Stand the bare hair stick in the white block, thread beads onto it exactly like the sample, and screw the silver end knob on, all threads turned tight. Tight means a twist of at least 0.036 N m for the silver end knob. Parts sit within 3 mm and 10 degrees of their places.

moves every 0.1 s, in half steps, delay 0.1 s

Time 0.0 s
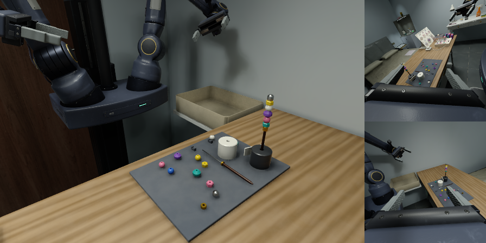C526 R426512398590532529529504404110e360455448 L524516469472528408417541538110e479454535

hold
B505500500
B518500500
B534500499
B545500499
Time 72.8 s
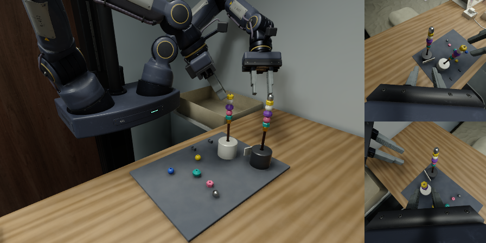C526 R526552394554584495493499400030e425470383 L560555409494577436400500510034e543482517

R482532463492470514500
R493538457492466516500
R493538457492464516500
R493538457492464516500
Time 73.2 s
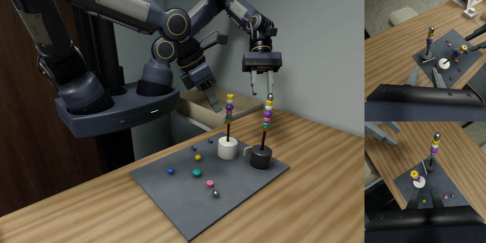C526 R522559386545589501515494401030e423477375 L560555409494577436400500510034e543482517

R492536459492466514500
R493538457492466516500
R493538457490466515500
R494538455490464515500
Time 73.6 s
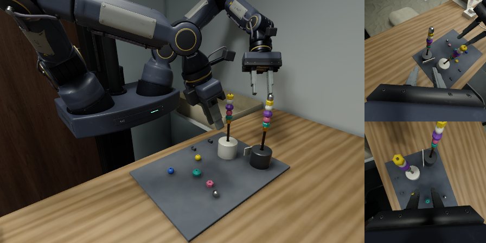C526 R521567377534594506540492409030e426487368 L560555409494577436400500510034e543482517

R491536456491466513500
R493536457492466516500
R493536457492466516500
R494536455490464515500
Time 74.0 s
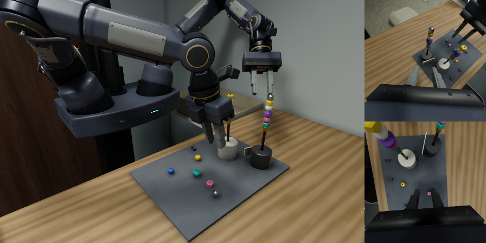C526 R520575368521597507563492422030e431496364 L560555409494577436400500510034e543482517

R492536454491466513500
R494536455490466515500
R492536454490466515500
R492534459491468513500
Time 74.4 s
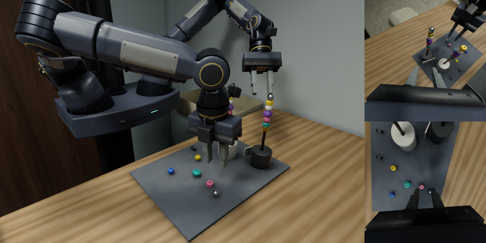C526 R519583358508600505581496441030e437504363 L560555409494577436400500510034e543482517

R493532463493472512500
R495532474495480509500
R497528486
R498516495497498501500
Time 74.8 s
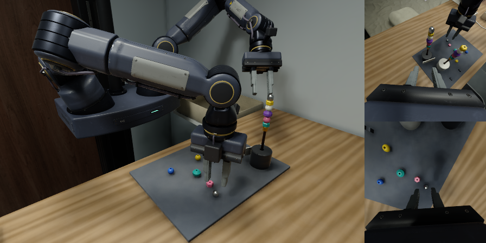C526 R518590351500600501590500457030e443511363 L560555409494577436400500510034e543482517

hold
hold
hold
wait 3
R499510502
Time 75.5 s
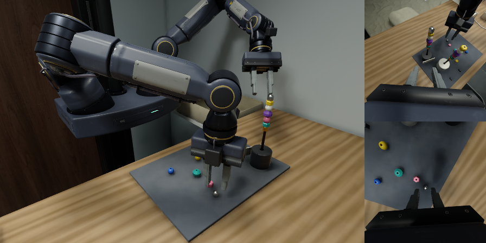C526 R518592351500600500590500457030e443512363 L560555409494577436400500510034e543482517

R499522502
R499528502
R498526499
R498522499
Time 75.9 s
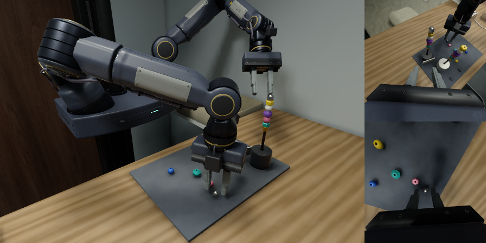C526 R519597351500600500590500457030e444515363 L560555409494577436400500510034e543482517

R497516501
R499508502
hold
hold
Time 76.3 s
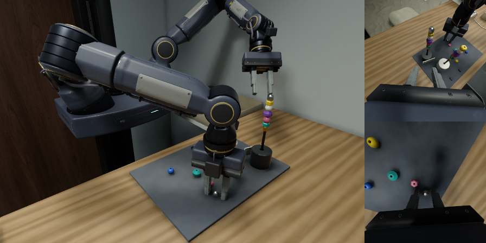C526 R519599351500600500590500457030e445516363 L560555409494577436400500510034e543482517

R498498499501500498482
hold
hold
hold
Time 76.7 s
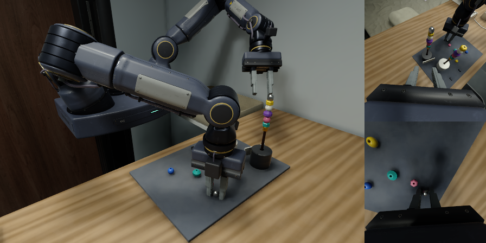C526 R519599351500600501590500457015e444516362 L560555409494577436400500510034e543482517

R497498501
hold
R497498501500500500496
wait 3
R499480502 L486510497494502500490
R500460504498498499500 L471526493487504501500e526544521
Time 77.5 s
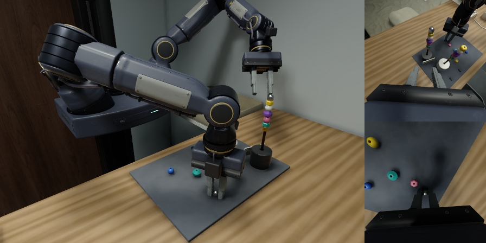C526 R519599351500600501590500457015e444516362 L560555409494576436400500510034e543482517

R505440515498486499500 L451548488475508503500e544578532
R508432523500474500500 L436562484466510504500e551598530
R515430529500468500500 L426566480464510505500
R517432534500462500500 L422568479463510507500
